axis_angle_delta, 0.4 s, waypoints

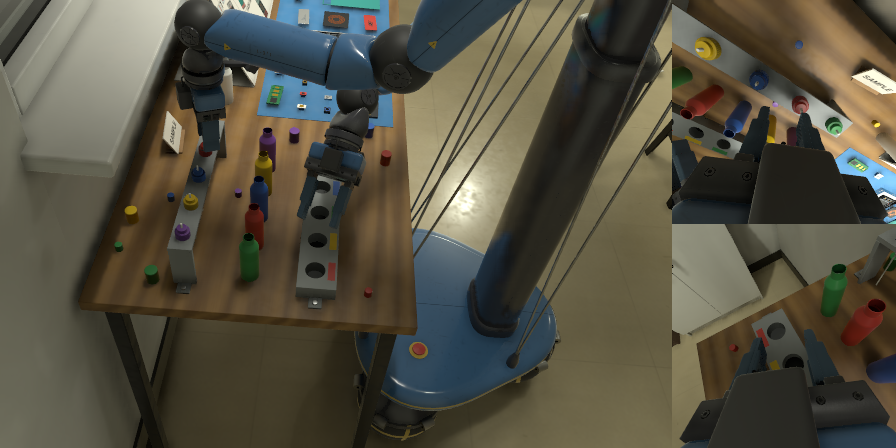R 364 226 101, 23 76 -60, 95 -32 -4, 50. L 575 101 154, 1 0 -100, 39 -92 0, 36. Base. Camera 367 958 891, -3 -67 -74, -100 -4 8

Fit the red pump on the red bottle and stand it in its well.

right position: -1.1 1.7 -2.9; rotation: 0.56 -0.39 0.73 11.3
left position: 1.5 -2.2 -0.5; rotation: 0.09 0.24 0.97 2.5
base: 0.0 0.0 0.0
